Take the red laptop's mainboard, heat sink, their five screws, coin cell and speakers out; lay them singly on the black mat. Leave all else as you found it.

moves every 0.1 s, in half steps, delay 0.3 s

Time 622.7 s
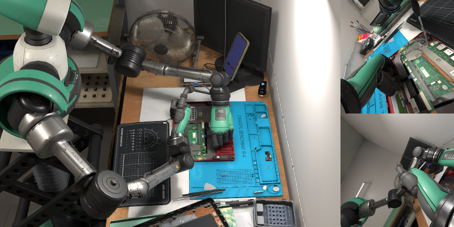C543 R481756544448463577585482549000t554600577i523546556m505544553r488542548l471540546e437748437 L519809541500600501505499600001t518465606i518441608m507457574r490460565l479461559e449761599

R523500510500590502500
R524500504500592502500e409608577
R528500497502594504500e422600600
R527502493502594504500
R525502491502594504500 Li499496503
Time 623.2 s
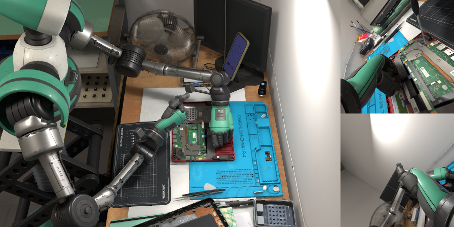C543 R487756548509462592597482483000t554600577i523546556m505545553r488542546l471541543e419765440 L519809541500600501505499600001t518465606i518441608m507457574r490460565l479461559e449761599

R523502488502594504500
R520502484502594504500
R518502480500592502500e501516647
R516502478500586502500e517500631
R512500481502574502500e536490603
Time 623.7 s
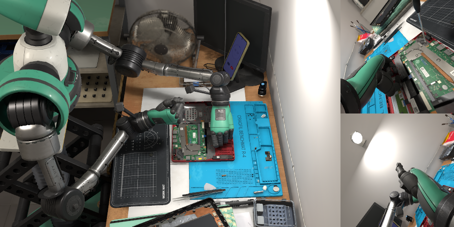C543 R496756545577462552550484415000t554600577i523546556m505545553r488542546l471541543e403786476 L519809541500600501505499600001t518465606i518441608m507457574r490460565l479461559e449761599

R507500485502560502500e549486569
R503500490502542502500e550486537
R501500494502522500500e538488514 Li499496502
R502502498502504500500e521494492
R502504504500492500500e510500481
